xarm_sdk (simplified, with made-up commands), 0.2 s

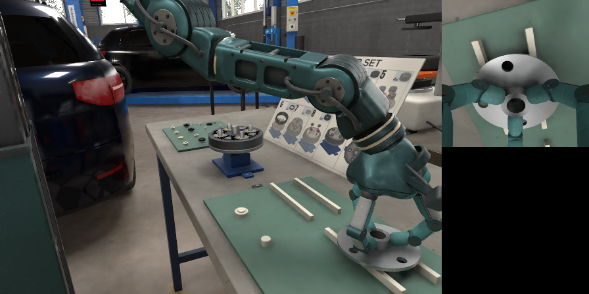R 359 -481 24, 0 0 -100, -62 79 0, 27, tips 0 -22 135, 19 11 136, -19 11 136. Base. Camera -18 -715 318, 45 83 -32, 87 -49 -5
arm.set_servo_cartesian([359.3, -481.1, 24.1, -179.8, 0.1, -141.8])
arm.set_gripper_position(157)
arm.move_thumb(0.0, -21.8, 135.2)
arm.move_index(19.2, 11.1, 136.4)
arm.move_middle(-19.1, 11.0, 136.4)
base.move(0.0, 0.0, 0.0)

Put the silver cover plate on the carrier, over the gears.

arm.set_servo_cartesian([360.2, -468.3, 51.9, -179.8, 0.1, -138.8])
arm.set_gripper_position(74)
arm.move_thumb(0.0, -6.4, 124.6)
arm.move_index(-5.8, -2.9, 115.3)
arm.move_middle(5.9, -3.0, 115.3)
base.move(-0.1, 0.0, 0.0)
